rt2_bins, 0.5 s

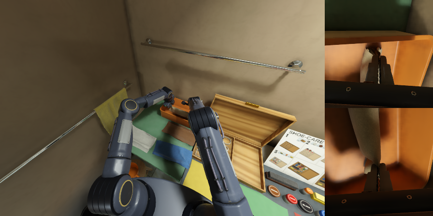R 687 -82 65, 37 -17 -91, 88 -24 40, 3. L 744 131 64, 39 -10 -92, 89 -24 40, 2. Base. Head 15 45. Camera 54 22 736, 68 18 -71, 26 -97 0

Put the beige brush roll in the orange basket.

0 148 123 115 120 105 128 254 148 122 115 122 107 128 255 128 128 128 128 128
